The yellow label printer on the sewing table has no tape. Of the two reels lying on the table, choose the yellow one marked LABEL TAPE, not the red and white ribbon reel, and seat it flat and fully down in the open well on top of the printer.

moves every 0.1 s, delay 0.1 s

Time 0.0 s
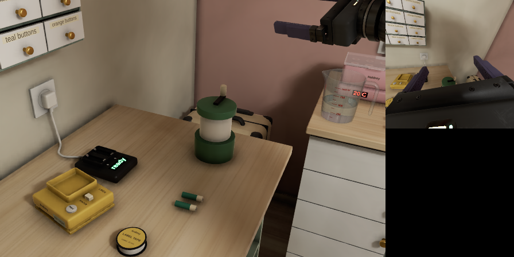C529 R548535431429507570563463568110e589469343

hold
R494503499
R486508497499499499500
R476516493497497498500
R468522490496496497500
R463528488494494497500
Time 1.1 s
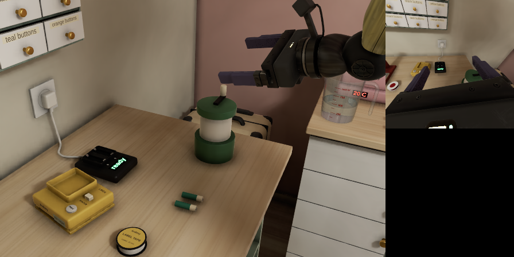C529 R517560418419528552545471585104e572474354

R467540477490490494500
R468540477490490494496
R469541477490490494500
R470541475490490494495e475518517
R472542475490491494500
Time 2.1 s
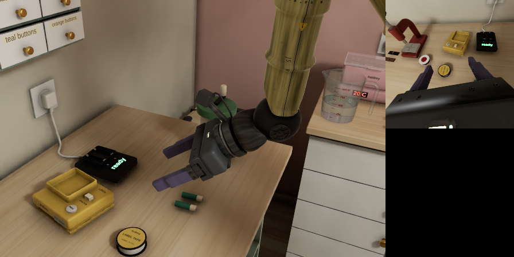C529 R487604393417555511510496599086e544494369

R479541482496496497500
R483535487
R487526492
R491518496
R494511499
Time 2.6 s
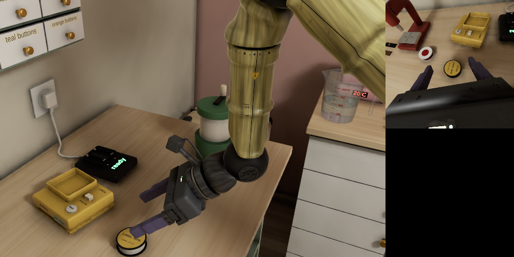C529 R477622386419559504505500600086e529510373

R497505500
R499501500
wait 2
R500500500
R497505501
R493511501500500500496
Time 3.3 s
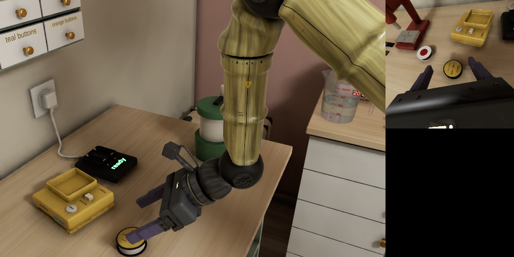C529 R476625386419559505505500600086e527513373

R492516501
R493518501500500500497
R495517500e494517507
R497514500e496513506
R499509501
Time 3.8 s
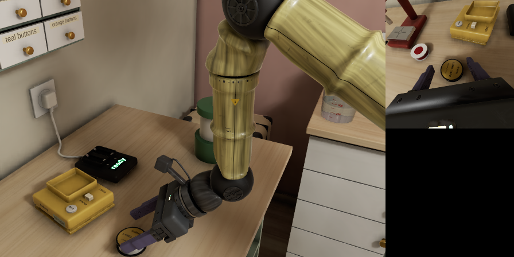C529 R472633386419559504505500600079e523521375

R499505500
R499502500
hold
hold
hold
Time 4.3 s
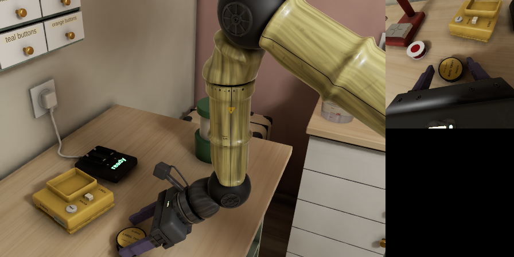C529 R472636387419559505506500600079e522524376

R500500500500500500475
hold
hold
hold
R500495501
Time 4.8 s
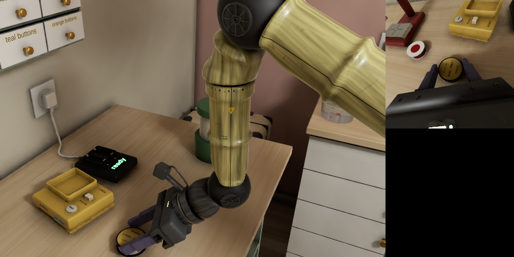C529 R472636387419559505505500600058e522524376

R498488502500500500495
R493480506500499500500
R487473512
R479470520500498500500
R472472526500496500500
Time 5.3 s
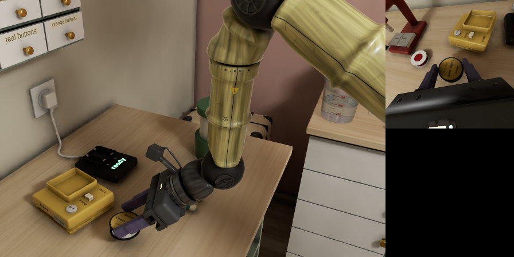C529 R467626390419559503504500600058e525517374

R467478530500495500500
R465484533500494500500
R464489533500494500500
R463493535500495501500
R466498532500496501500
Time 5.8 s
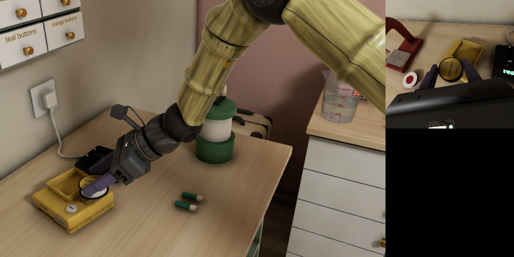C529 R447617409419559494493500600058e530520383

R471501526500497500500
R478504519500498500500
R485505513
R491505508
R495503504
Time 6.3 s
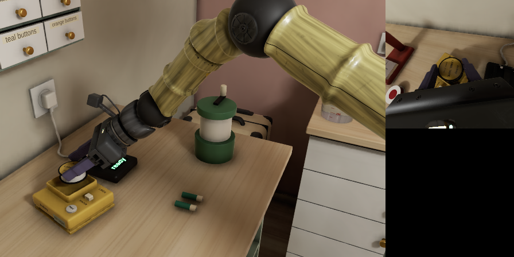C529 R436618419420559491489500599058e526530386

R498502502
hold
hold
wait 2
R500501498
R500503497
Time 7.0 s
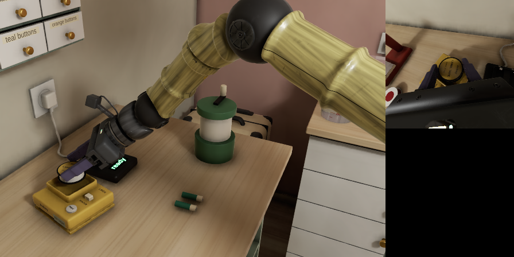C529 R435619419419559491490500599058e526533386

R500505497
R501506499
R501506500
R500505500
R500505500
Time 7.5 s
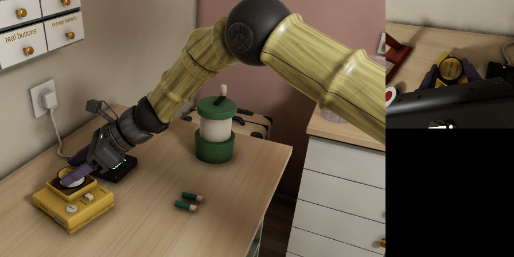C529 R435622419419559491490500599058e525535387

R500505500
R500505500
R500505500
R500506500
R500506500
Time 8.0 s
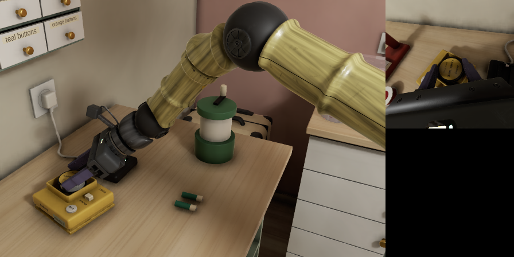C529 R435625419419559491490500599058e525537387

R500505500
R500500500500500500504
hold
hold
hold
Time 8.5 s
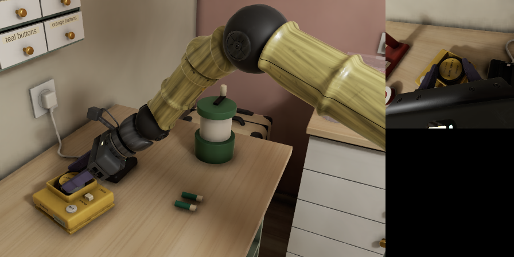C529 R435626419419558491489500599058e525537388

hold
hold
R501500500500500500510
R501500500500500500507
hold
hold
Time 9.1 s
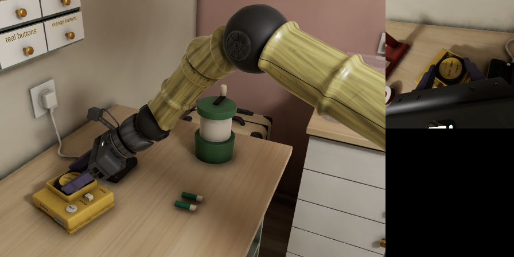C529 R435626419419558491490500599065e525537388

R500497500
R500492500
R502486500500500500508
R505479501
R509472502500500500516
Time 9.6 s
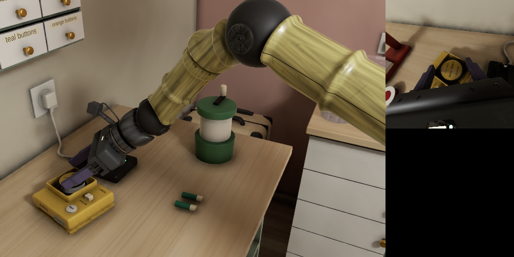C529 R436622419419558491490500599073e526535387

R514468501
R518470501
R518475502
R515482502
R511489501
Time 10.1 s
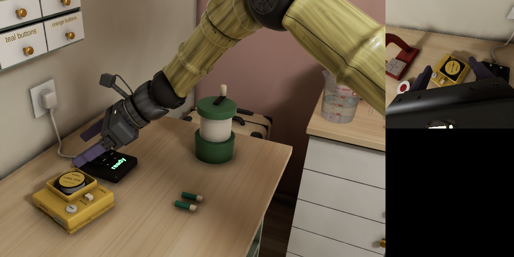C529 R444607420419558492490500599089e532520386

R506494500
R502497500
hold
hold
hold
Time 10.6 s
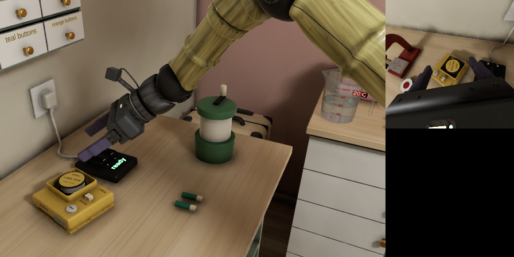C529 R446604420419558491490500599089e534517385

hold
hold
hold
hold
hold
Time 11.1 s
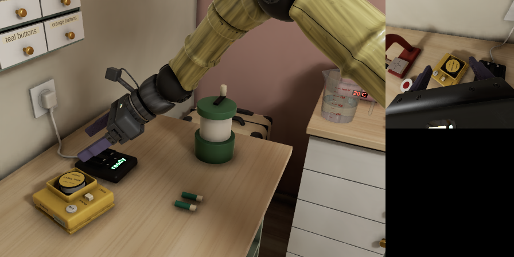C529 R446604420419558491489500599089e534517385

done
